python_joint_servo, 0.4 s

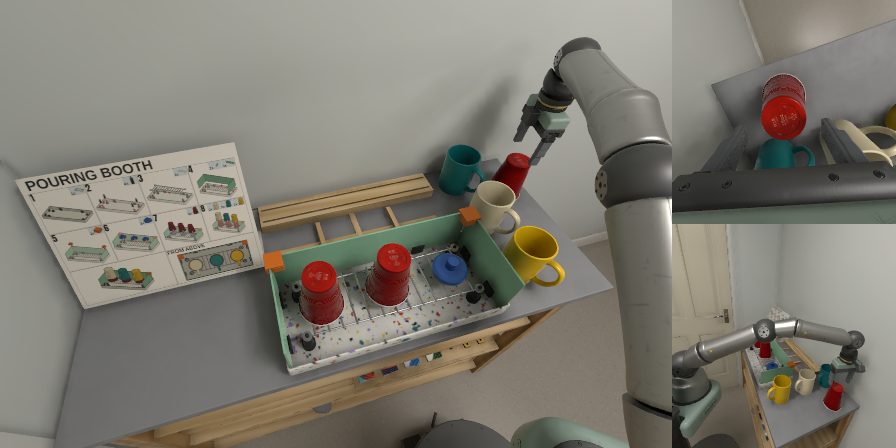R joints 71 58 -20 39 17 84 -106, 189 -686 156, 0 0 -100, -38 92 0, 84. Torso joints 520. Base. Camera 412 101 682, 22 -58 -78, -94 -35 -1
arm.servo_j([1.241, 1.018, -0.351, 0.688, 0.298, 1.469, -1.854])
arm.gripper.move(0.084)
torso.move(0.520)
base.move(0.000, 0.000, 0.000)

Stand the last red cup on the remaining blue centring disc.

arm.servo_j([1.236, 1.024, -0.352, 0.725, 0.301, 1.429, -1.834])
